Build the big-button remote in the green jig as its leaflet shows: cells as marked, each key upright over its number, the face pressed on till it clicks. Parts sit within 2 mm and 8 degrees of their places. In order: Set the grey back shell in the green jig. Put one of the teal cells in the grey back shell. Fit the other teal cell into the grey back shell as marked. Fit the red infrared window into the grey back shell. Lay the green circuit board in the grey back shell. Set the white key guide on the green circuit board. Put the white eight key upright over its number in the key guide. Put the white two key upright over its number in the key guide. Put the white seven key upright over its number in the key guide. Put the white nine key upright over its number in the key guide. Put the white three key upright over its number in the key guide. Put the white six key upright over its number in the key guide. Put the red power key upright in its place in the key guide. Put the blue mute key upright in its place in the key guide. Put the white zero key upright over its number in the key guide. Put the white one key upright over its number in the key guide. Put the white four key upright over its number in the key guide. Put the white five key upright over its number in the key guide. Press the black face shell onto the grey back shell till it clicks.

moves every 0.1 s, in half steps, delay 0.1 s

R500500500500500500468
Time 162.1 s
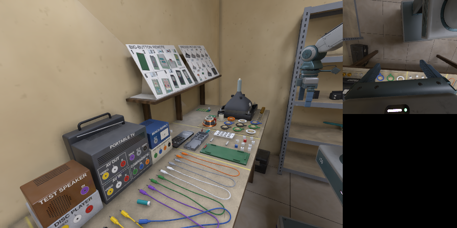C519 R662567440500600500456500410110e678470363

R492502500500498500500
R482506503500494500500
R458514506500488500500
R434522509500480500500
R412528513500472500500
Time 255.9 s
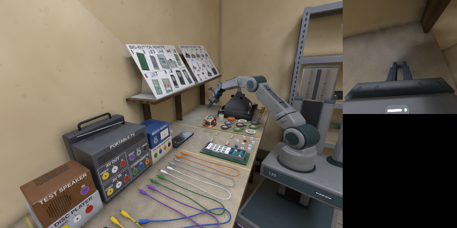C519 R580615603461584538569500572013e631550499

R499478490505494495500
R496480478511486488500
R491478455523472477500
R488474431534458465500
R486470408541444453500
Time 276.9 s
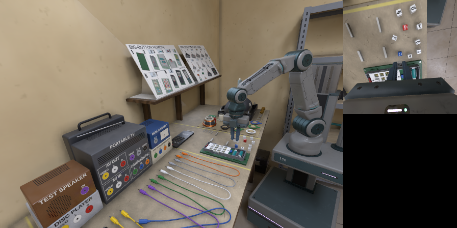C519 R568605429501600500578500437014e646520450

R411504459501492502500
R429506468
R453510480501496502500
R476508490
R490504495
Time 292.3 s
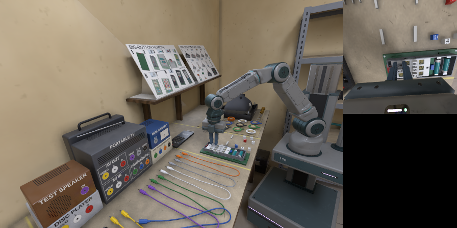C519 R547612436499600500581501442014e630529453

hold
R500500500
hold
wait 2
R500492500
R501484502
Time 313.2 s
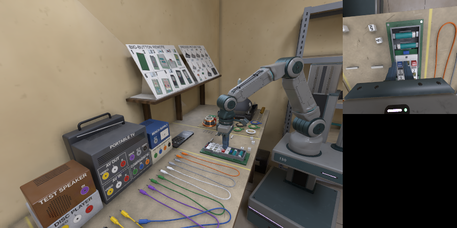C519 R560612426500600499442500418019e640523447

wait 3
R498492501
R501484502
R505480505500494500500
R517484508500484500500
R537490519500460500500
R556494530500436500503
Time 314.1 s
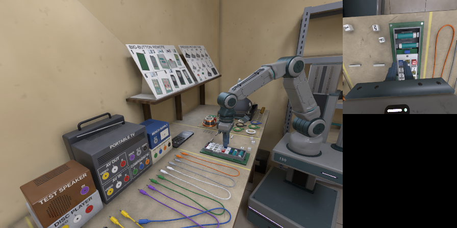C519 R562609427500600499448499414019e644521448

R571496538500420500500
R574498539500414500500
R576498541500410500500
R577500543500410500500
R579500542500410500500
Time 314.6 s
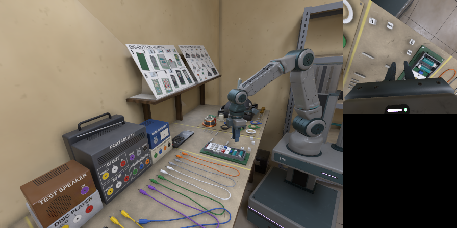C519 R579608437500600500516500401022e661515453

R576500541500410500500
R576500541500410500500
R576502541502412499500
R574508539502416499500
R566514535500424500500
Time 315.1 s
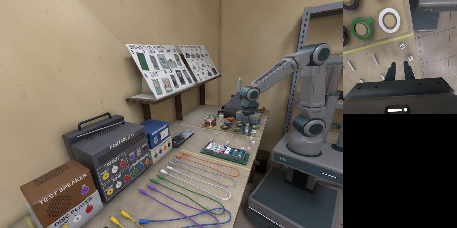C519 R599608447499600500580500440022e679511453

R545522525499446498500
R524522512499472498500
R507516504501490498500
hold
hold
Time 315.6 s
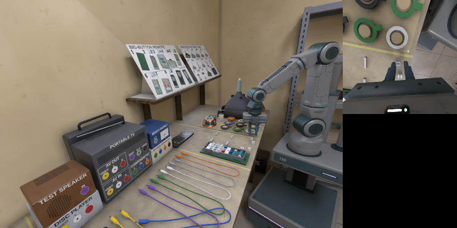C519 R607613451500600500595500469022e683511453

hold
R498504499500502500500
R493506496501504502500
R491512496
R493514496500504500500
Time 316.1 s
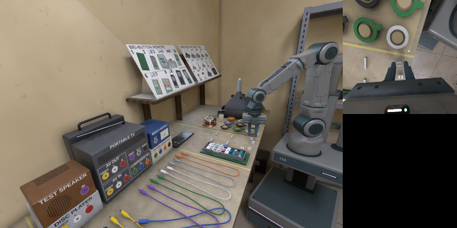C519 R606614451500600500594501467022e682511453

R495514497
R498512499
hold
hold
hold
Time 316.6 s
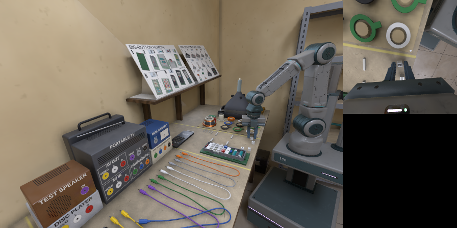C519 R605616450500600500594500466022e679511453

R500500500500500500491
hold
R500498500500500500497
R500492500
R500484500
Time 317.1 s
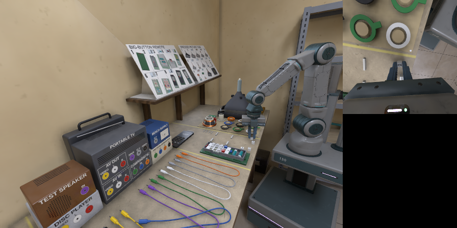C519 R605616450500600500594500466013e680511453

R500478500500500500496
R498472499500502500509
R488464493
R473458485500504500500
R447466469500508500500
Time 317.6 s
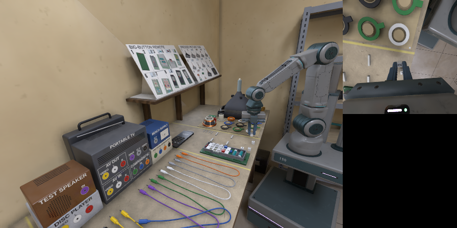C519 R603608449500600500593500464014e682511453

R427480456500512500500
R412492448500514500500
R409498445498514501500
R407500445499514502500
R407500444501516502500
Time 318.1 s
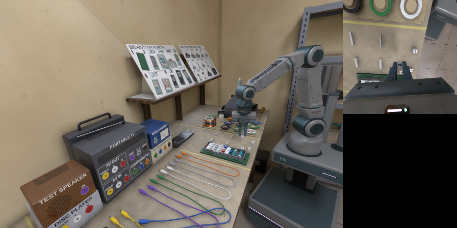C519 R582605437500600500589500454014e662514453

R407500444501516502500e409530495
R407502445500514500500
R415506451498514501500
R427512456499512502500
R452518472
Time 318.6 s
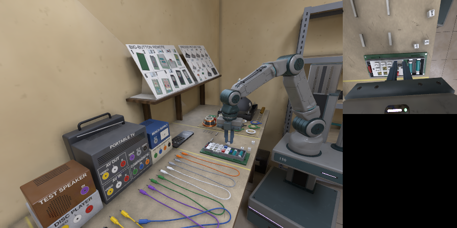C519 R560606424500600500582500443014e641523450

R473518487501504502500
R490512495
hold
hold
R502500501
hold
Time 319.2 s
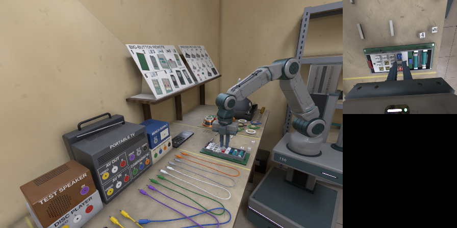C519 R557609422499600500581501442014e637525449

R502502499
R500504500
R499508498
R500510500
hold
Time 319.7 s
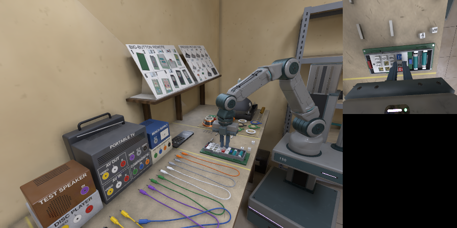C519 R557610422499600500581501442014e637525449

hold
R500500500
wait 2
R500500500499500498510
R500500500499500498505
hold
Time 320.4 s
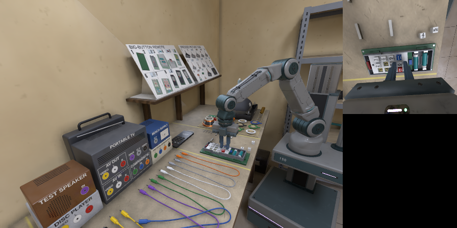C519 R557611422500600500581500442019e636525449

hold
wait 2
R500492500
R500486500
R505484503500494500500
R514490506500486500500
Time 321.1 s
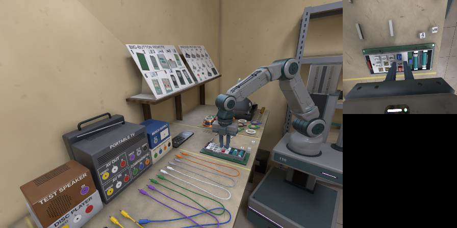C519 R557609422500600500581500442019e637525449

R533496513500466500500
R552498521500444500503
R568498526500428500500
R573498529500422500500
R577500530500418500500
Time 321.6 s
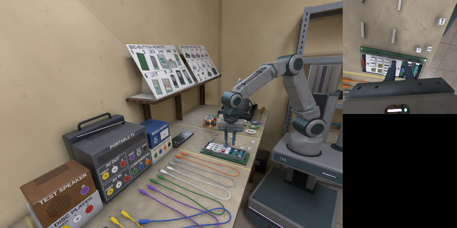C519 R568608426500600500598500480022e648519453

R577500530500416500500
R580500531500416500500
R580500531499414498500
R580500531499414498500
R577502530500416500500
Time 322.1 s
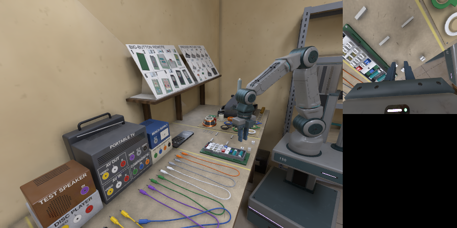C519 R588608434500600500587500550022e667513454

R573508529500420500500
R565516525500428500500
R545522518499450498500
R523522508499474498500
R505516505
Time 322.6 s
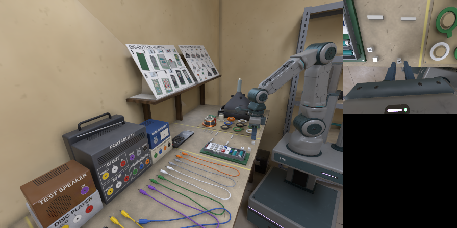C519 R603612440500600500546500589022e679511452

hold
R500500500
hold
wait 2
R495502497
R493506496501498502500
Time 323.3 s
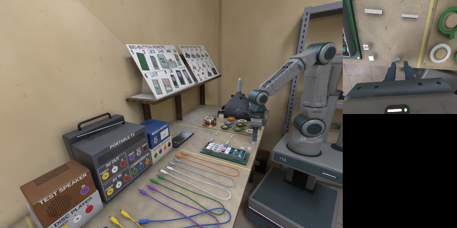C519 R603613440500600500545500589022e679511452

R490512495
R493514496
R495514497
R498512499
R500508500
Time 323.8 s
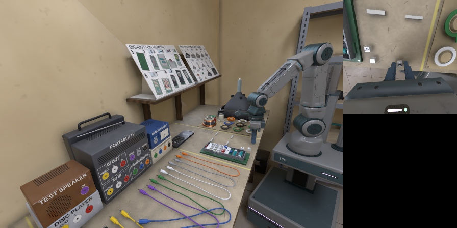C519 R602616439500600500544500590022e675512453

hold
hold
hold
R500500500500500500491
hold
hold
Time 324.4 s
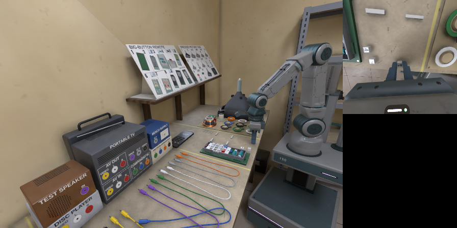C519 R602617439500600500544500590014e675512453

R500500500500500500497
R500496500
R500488500
R500478500500500500496
R500472500500500500509
R489466499500508500500
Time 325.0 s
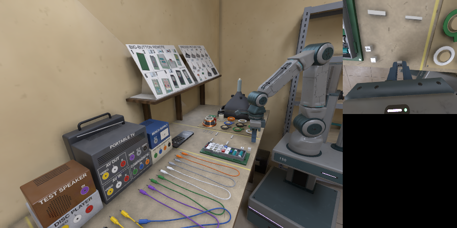C519 R602613439499600500544500590013e677511452

R474458495499522498500
R445462489500544500500
R416476483500568500500
R396490478500586500500
R388496478500592500500
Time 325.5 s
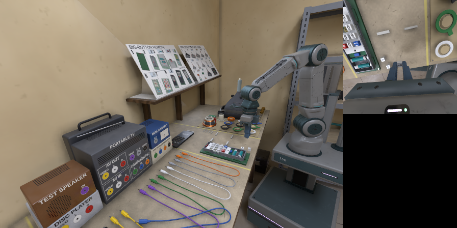C519 R586606436500600500578500563014e665513455

R388500478500594500500
R388500478501594502500e397538503
R388502478501594502500
R388500478501594502500
R391504477500590500500
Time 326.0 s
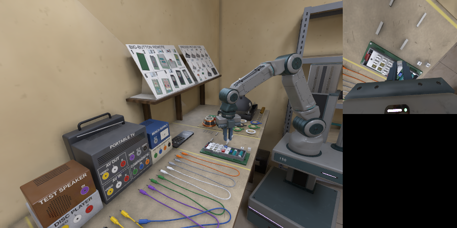C519 R558605431500600500599500487014e640523454

R398508479500584500500
R421514485501566502500
R452518491501542502500
R478516496501520502500
hold
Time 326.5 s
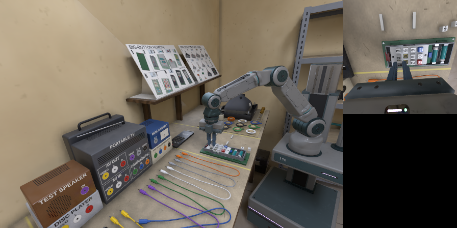C519 R542609428500600501582500442014e625533449

hold
R502500499500500500500
hold
hold
R500506500
R499510498
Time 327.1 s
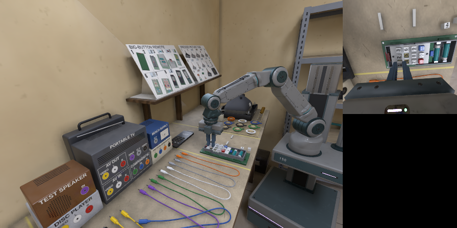C519 R541609428500600501581501442014e625534449

R499514498
R502514499
R500510500
R500504500
hold
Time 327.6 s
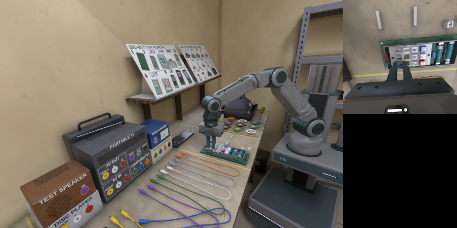C519 R541612427500600501581501442014e624534448

hold
R500500500500500500510
R500500500500500500505
hold
hold
hold
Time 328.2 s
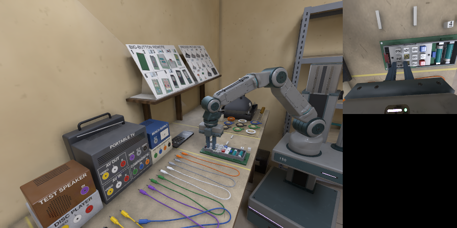C519 R541612427500600501581501442019e625534448

hold
R500492500
R500484500
R506480500
R516484499
R544490500500496500500
R568492499500494500503
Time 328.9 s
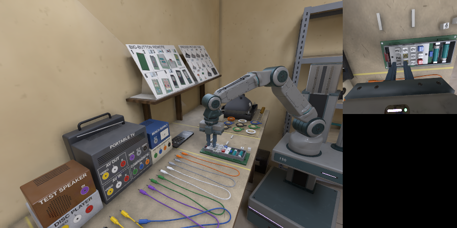C519 R543609427500600501581501442019e628531449

R592494501500492500500
R602498500500492500500
R610500500499492498500
R610500500499492498500
R600508500499492498500
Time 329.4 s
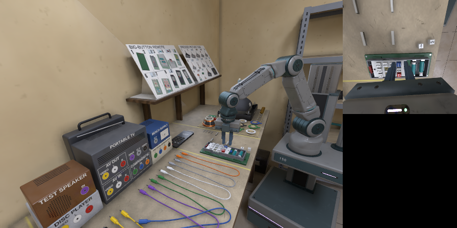C519 R567608427500600500585500448022e649519450

R586516502499494498500
R556522500499496498500
R529522500
R510516499500498500500
hold
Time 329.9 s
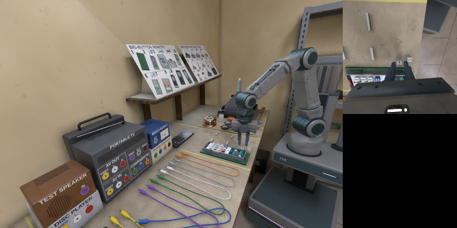C519 R582613427500600500587500451022e658515451

hold
hold
hold
R496502499
R493506498
R491512496
